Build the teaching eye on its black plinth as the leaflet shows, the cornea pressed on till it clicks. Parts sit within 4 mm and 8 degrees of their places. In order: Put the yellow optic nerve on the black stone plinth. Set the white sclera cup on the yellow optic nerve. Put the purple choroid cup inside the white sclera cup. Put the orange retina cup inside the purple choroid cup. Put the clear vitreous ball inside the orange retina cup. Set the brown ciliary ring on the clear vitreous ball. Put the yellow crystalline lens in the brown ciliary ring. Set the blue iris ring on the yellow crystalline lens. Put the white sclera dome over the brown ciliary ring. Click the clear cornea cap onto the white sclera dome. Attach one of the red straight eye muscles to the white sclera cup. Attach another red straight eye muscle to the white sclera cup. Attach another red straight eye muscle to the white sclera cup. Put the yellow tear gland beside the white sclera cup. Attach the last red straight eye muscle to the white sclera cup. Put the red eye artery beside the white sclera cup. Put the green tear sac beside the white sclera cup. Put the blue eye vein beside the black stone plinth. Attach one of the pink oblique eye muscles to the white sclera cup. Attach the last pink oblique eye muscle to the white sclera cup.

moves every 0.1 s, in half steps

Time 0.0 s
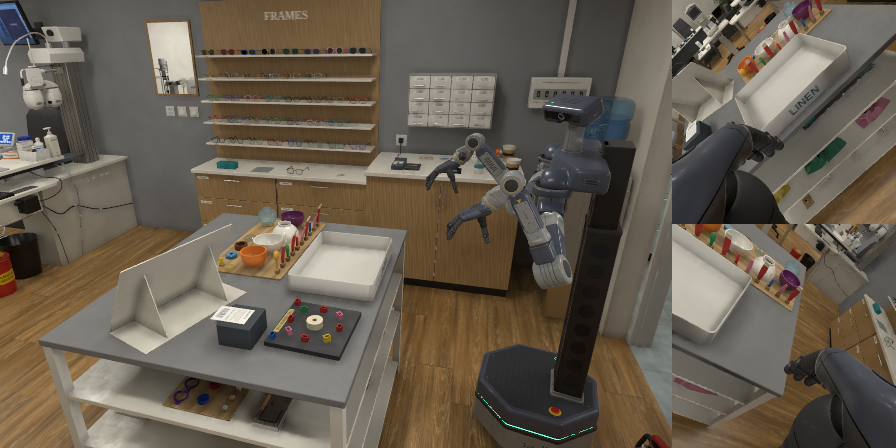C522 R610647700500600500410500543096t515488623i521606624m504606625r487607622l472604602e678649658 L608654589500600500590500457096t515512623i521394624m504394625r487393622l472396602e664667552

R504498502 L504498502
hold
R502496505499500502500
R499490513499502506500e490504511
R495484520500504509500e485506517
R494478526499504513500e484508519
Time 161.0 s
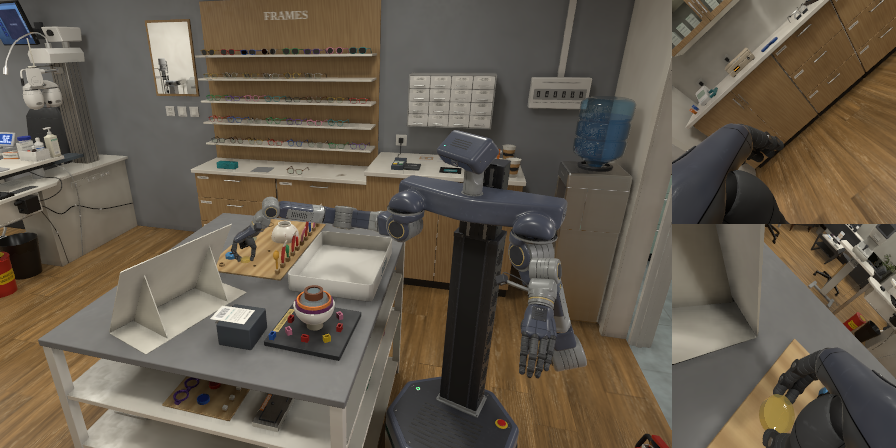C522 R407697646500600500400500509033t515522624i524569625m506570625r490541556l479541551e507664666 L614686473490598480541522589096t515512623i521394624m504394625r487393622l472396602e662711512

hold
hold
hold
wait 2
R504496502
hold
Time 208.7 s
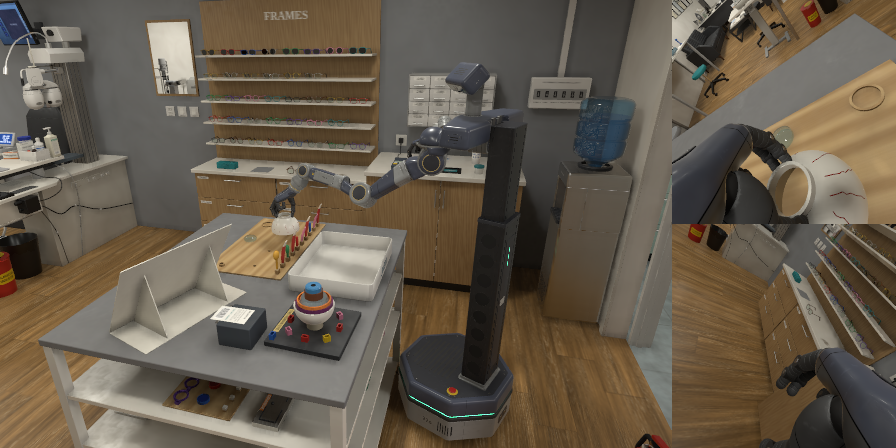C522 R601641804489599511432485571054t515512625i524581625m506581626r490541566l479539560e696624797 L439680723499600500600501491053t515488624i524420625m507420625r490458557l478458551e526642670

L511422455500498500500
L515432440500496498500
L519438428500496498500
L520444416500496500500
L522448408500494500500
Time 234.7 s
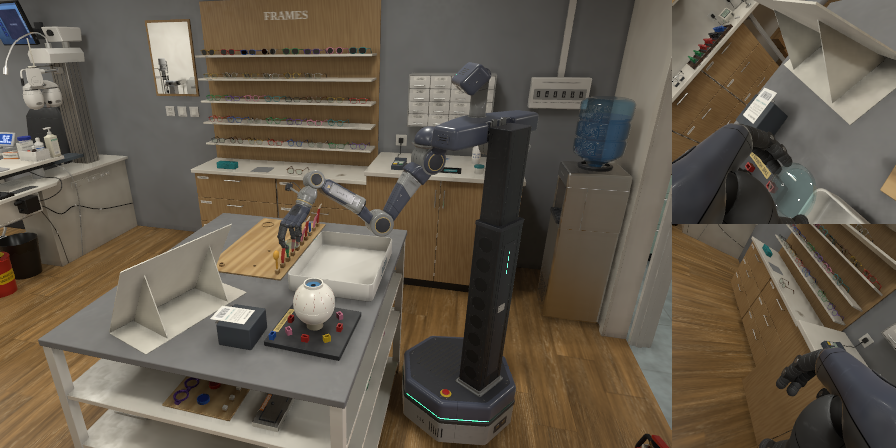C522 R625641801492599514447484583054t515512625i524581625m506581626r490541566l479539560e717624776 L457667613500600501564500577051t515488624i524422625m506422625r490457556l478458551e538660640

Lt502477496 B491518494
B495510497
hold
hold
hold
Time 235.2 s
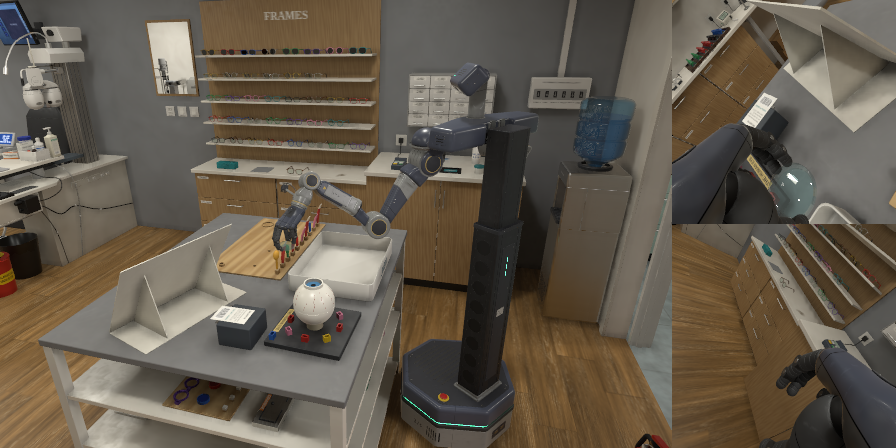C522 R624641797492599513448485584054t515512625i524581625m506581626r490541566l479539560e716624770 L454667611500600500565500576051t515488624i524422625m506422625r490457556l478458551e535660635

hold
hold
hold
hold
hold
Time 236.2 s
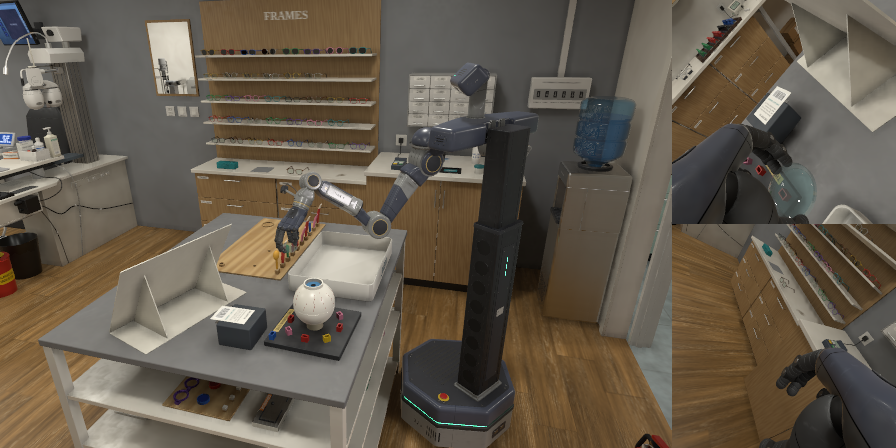C522 R624641797492599513448485584054t515512625i524581625m506581626r490541566l479539560e716624770 L457666602500600500557500582051t515488624i524422625m506422625r490457556l478458551e536659633

L539488413500470500500
L539488411500470500500
L539488411500468500500
L539488411500468500500e500482466
L541490411500470500500
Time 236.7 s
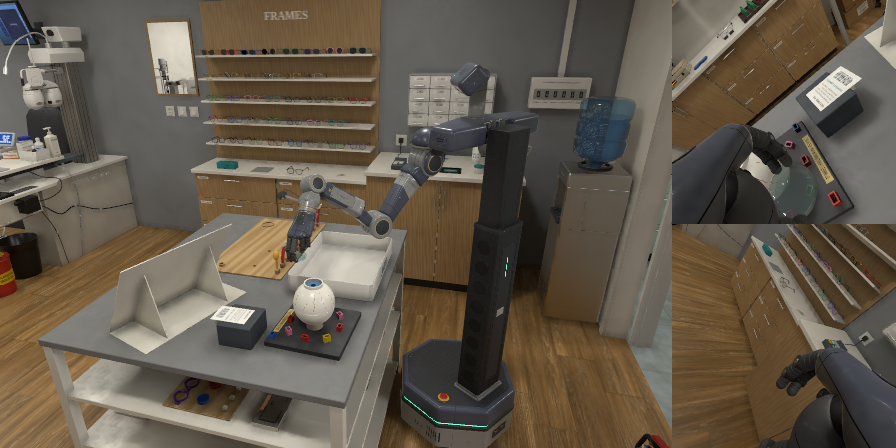C522 R624641797492599513448485584054t515512625i524581625m506581626r490541566l479539560e716624770 L467663578499600501530499595051t515488624i524422625m506422625r490457556l478458551e535656626

L540490409500470500500
L539494411500468500500
L539496413498470500500
L537500418498472500500
L531504426500474500500
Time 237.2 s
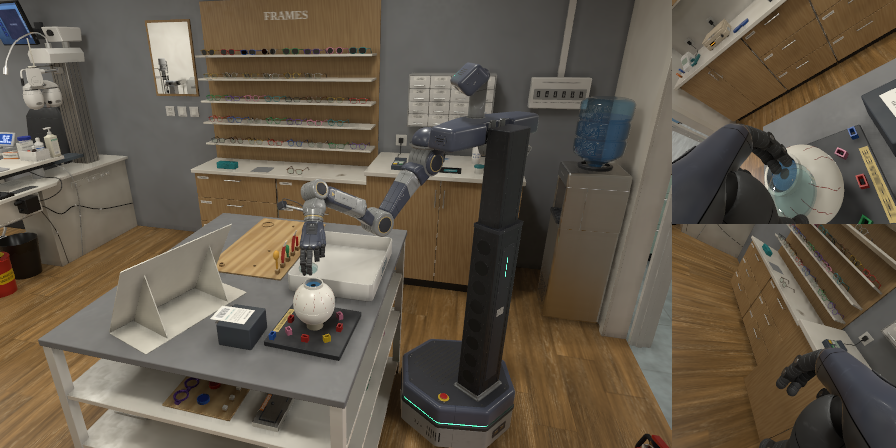C522 R624641797492599513448485584054t515512625i524581625m506581626r490541566l479539560e716624770 L476662556499600501505500600051t515488624i524422625m506422625r490457556l478458551e535650618

L525512444500480500500
L516516465498488500500
L509512483
hold
hold
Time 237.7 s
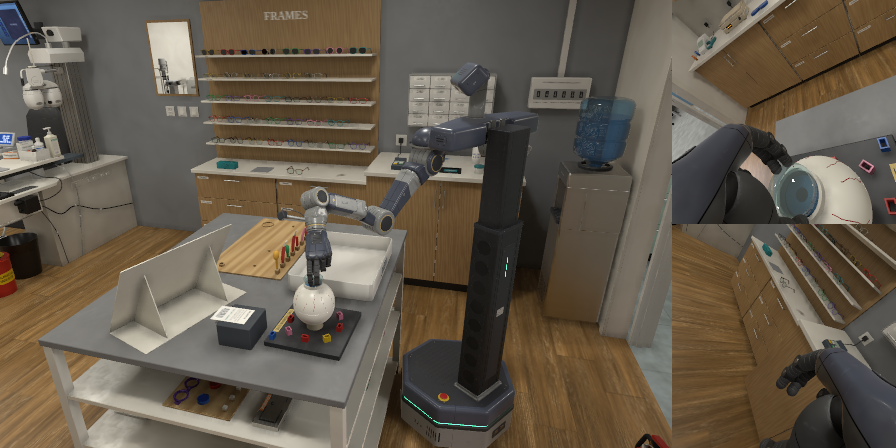C522 R624641797492599513448485584054t515512625i524581625m506581626r490541566l479539560e715624770 L480665545500600500492500600051t515488624i524422625m506422625r490457556l478458551e535648615

L502498502500500500500
hold
hold
L502502502500500498500
L502506502
L502508500
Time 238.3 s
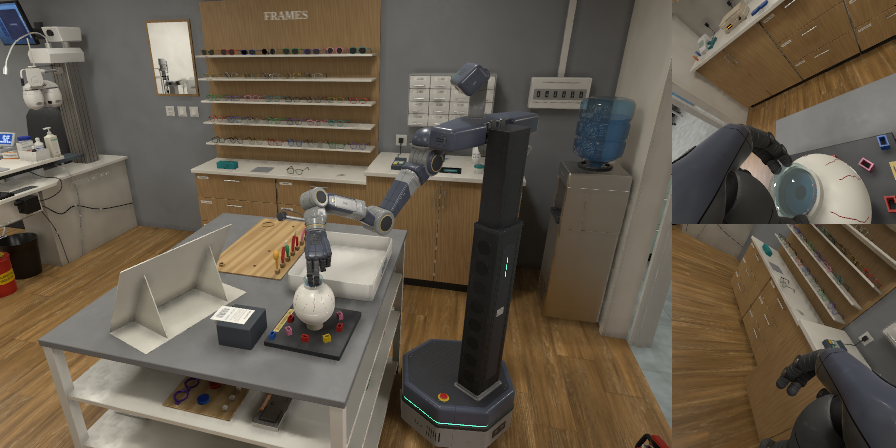C522 R624641797492599513448485584054t515512625i524581625m506581626r490541566l479539560e715624770 L480666546501600500492500600051t515488624i524422625m506422625r490457556l478458551e535648615

L502508500
L502508500
L502506500
hold
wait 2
L504506500
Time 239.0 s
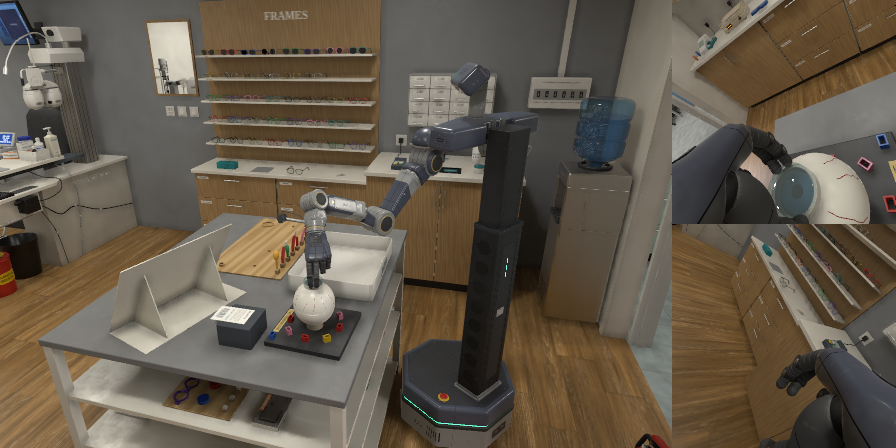C522 R624641797492599513448485584054t515512625i524581625m506581626r490541566l479539560e716624770 L480667546501600500492500600051t515488624i524422625m506422625r490457556l478458551e535648615

L504512500
L504518500
L502522500
L502526500
L502528500
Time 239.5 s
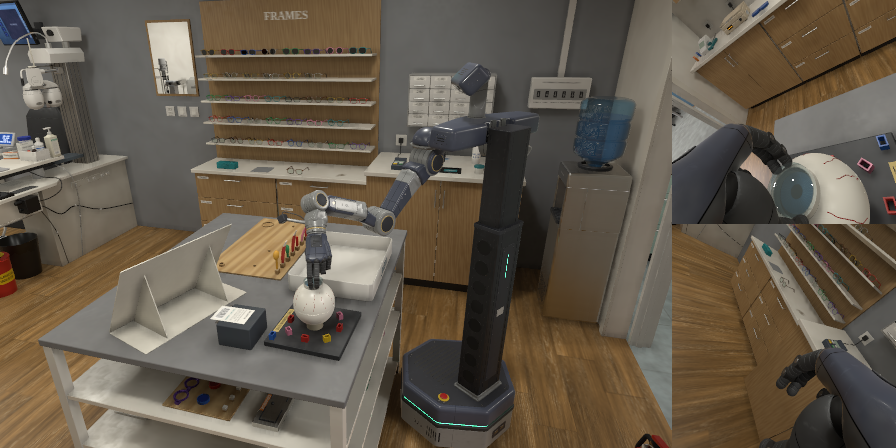C522 R625641797492599513448485584054t515512625i524581625m506581626r490541566l479539560e716624770 L480668546500600499492501600051t515488624i524422625m506422625r490457556l478458551e536649616

hold
hold
L500502498t501484498i499508499m500508498
L502500500t500495500i500502500m500502500
L502500498t500501500i500499500m500499500
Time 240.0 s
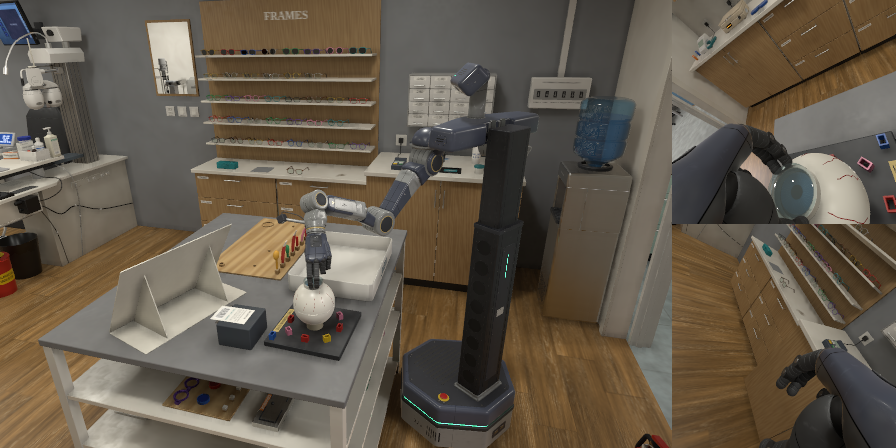C522 R624641797492599513448484584054t515512625i524581625m506581626r490541566l479539560e716624770 L480667546501600500492500600052t515489624i524422625m506422625r490457556l478458551e535648616

L502496500t500502500i500497500m500498500
L504482500t500502500i500496500m500497500
L502464500t500503500i500495500m500495500
L502448498t500508500i500490500m500489500r500501502l500501501
L502444498t500507500i500491500r500502506l501502505
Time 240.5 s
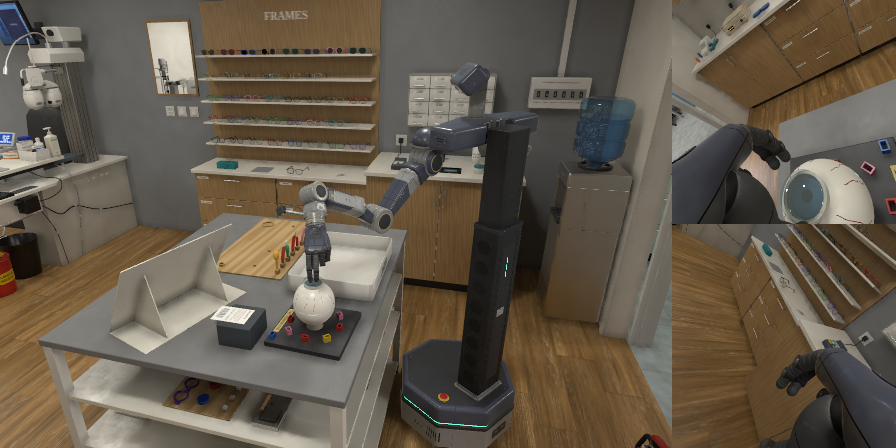C522 R624641797492599513448485584054t515512625i524581625m506581626r490541566l479539560e715624770 L480659546501600500492500600068t515496624i524413625m506413625r490457557l478459551e534646614

L504450498t500504500r500502504l501503505
L502462498r500502506l501502506
L502478500r500501505
Ll500500503
hold
Lr500500501l500500501
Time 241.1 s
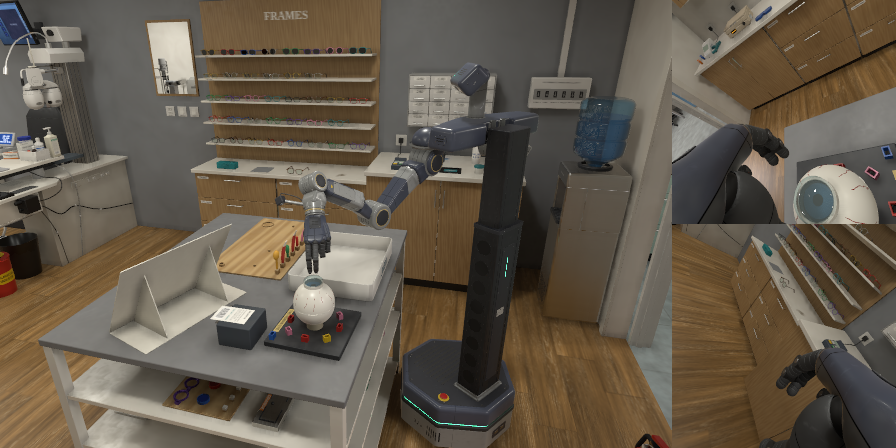C522 R624641797492599513448485584054t515512625i524581625m506581626r490541566l479539560e715624770 L480653546501600500492500600074t515498624i524409625m506409625r490460565l479461559e531641613

Lr500500501 B501499499
B507493489
L504498500 B518483472
B528473456
B534467447
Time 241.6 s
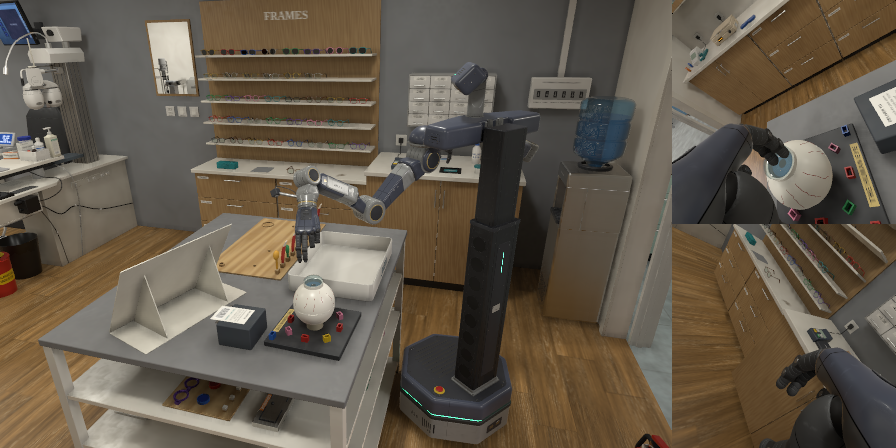C522 R638640808494599515456484589054t515512625i524581625m506581626r490541566l479539560e724624773 L470653572501600501502499600074t515498624i524409625m506409625r490460566l479461559e529642631

B534466447
B528472455
B517483472
hold
hold
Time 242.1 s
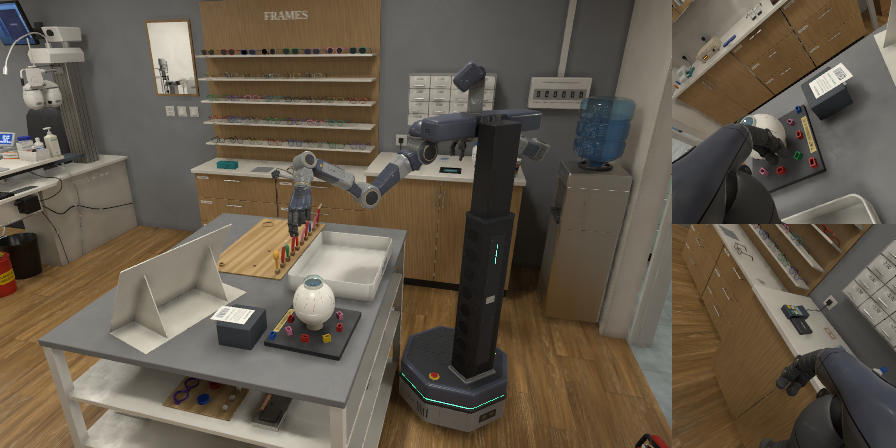C522 R657641823494599514467485593054t515512625i524581625m506581626r490541566l479539560e740624777 L464652608501600499513501599074t515498624i524409625m506409625r490460566l479461559e527641662

hold
hold
hold
hold
hold
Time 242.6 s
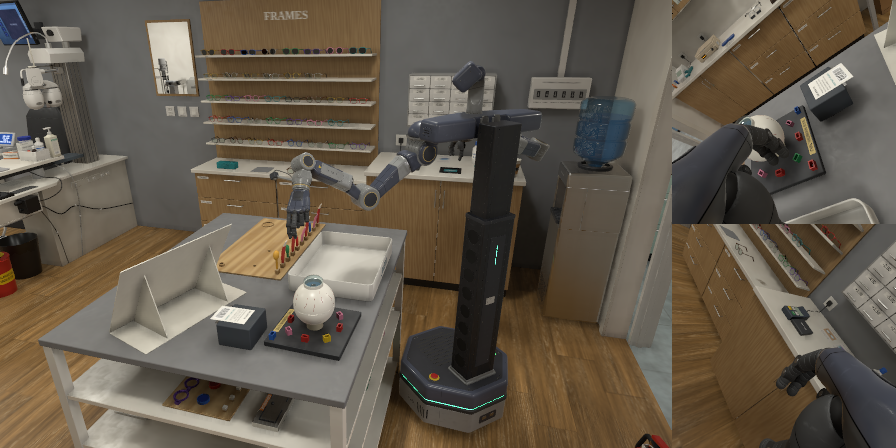C522 R656641823495599514467485593054t515512625i524581625m506581626r490541566l479539560e739624777 L463652608501600500513500599074t515498624i524409625m506409625r490460566l479461559e527641662

hold
hold
hold
L499474502500502500500t500492500i500507500m500507500
L496446507500506500500t500486500i500513500m500512500
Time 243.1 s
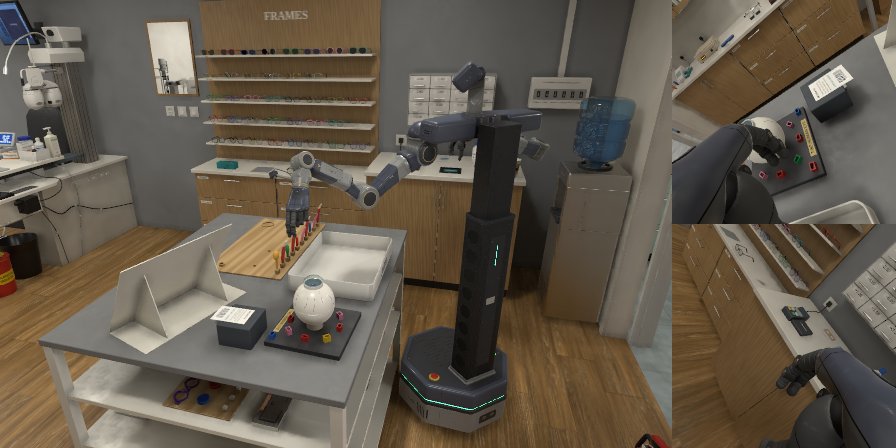C522 R655641822495599515466484593054t515512625i524581625m506581626r490541566l479539560e739624778 L462649607501600500514500599066t515494624i524413625m506413625r490460566l479461559e526640661

L489436513500512500500i500512500m500512500
L480440518500520500500t500496500i500502500m500502500
L473450524502526499500t500490500i500504500m500504500r500500498l500499499
L471462529502528499500t500501500i500501500m500501500r500500501l500500501
L466472534502532501500t500493499i500506499m500505499r500500499l500500499
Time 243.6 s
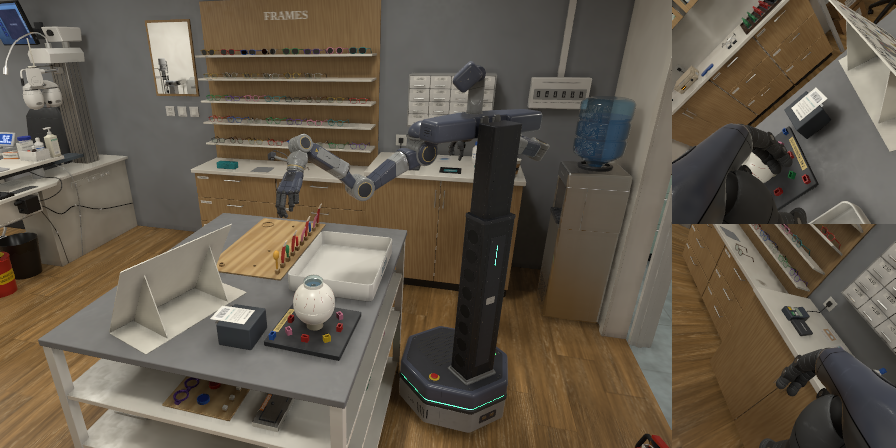C522 R655641822495599515467484593054t515512625i524581625m506581626r490541566l479539560e739624778 L455636614501600500535499594045t515482624i524422625m506422625r490460566l478461559e522632662

L465478539501536502500t500502500i500501500m500501500r500500501l501500501
L465482545501538502500
L465488547502538501500
L468494548502538499500
L471498552502538499500
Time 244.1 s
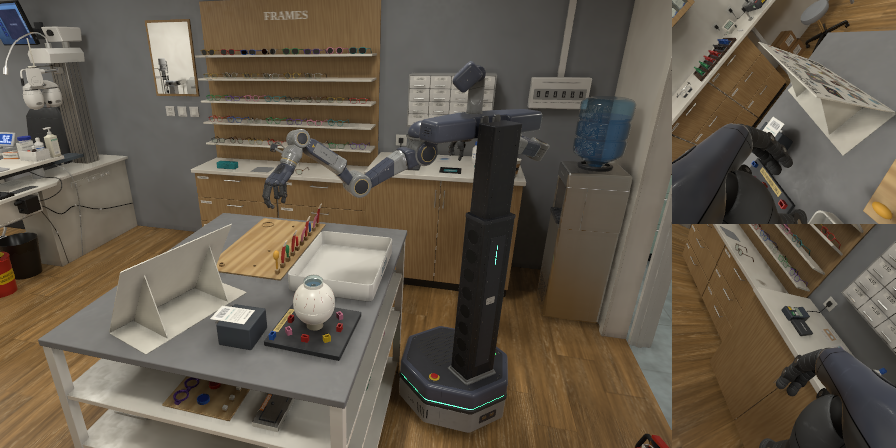C522 R655641822495599515467485593054t515512625i524581625m506581626r490541566l479539560e739624778 L445633627502600501566498575045t515483624i524423625m506423625r490460566l479461560e519629665

L473502553502536501500
L475504553501536502500
L478506554501538502500
L480508555502538501500
L481508559502538499500
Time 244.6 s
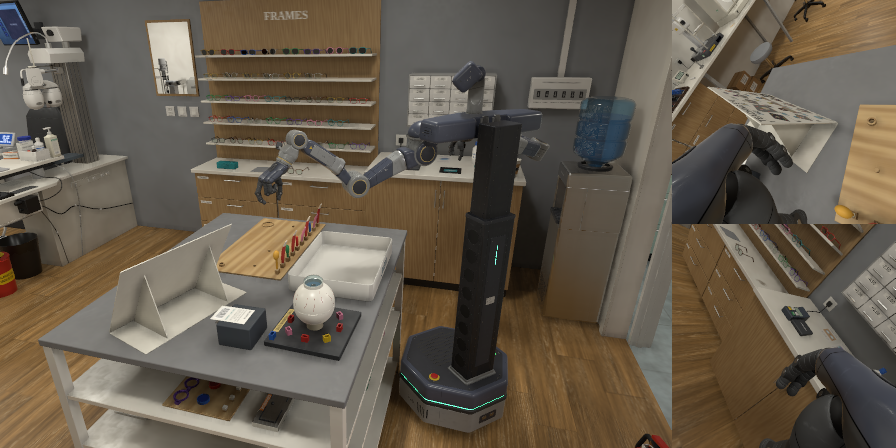C522 R655641822495599515467485593054t515512625i524581625m506581626r490541566l479539560e739624778 L437635642502600502588498547045t515483624i524423625m506423625r490460566l479461560e518631670

L483510559502538499500
L487512560502538501500
L489512559502538501500
L494514560502538499500e502510508
L496516561502538499500
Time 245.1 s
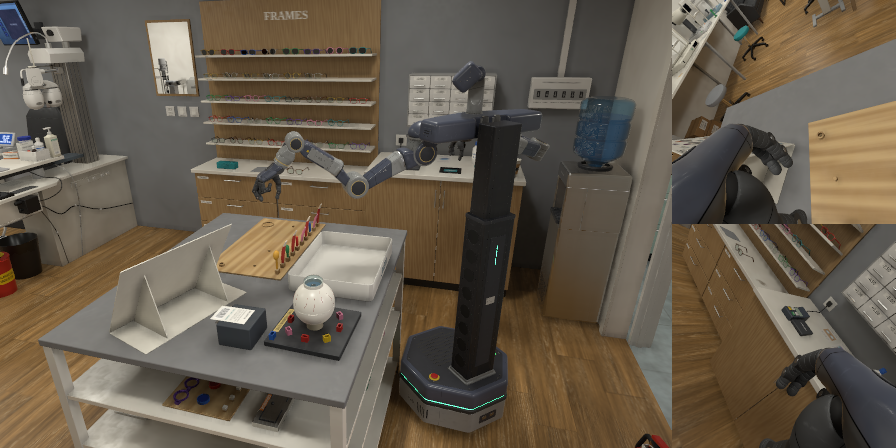C522 R655641822495599515467485593054t515512625i524581625m506581626r490541566l479539560e739624778 L434638658503600502599497516045t515483624i524423625m506423625r490460566l479461560e518633674

L500516558502538501500
L502516558502538501500
L504518559502538499500
L505516555502534499500
L505510532502520499500
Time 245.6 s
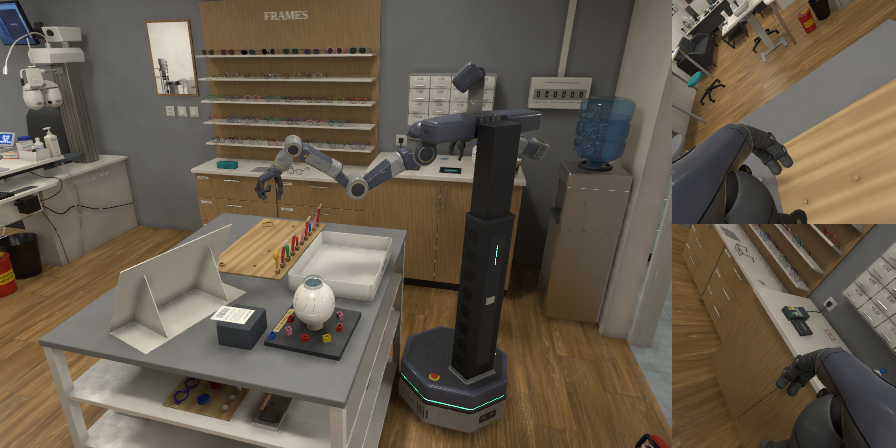C522 R655641822495599515467485593054t515512625i524581625m506581626r490541566l479539560e739624778 L434643674504600502598497481045t515483624i524423625m506423625r490460566l479461560e518636677

L503502510
hold
L503496497501500502500
L504498499
hold
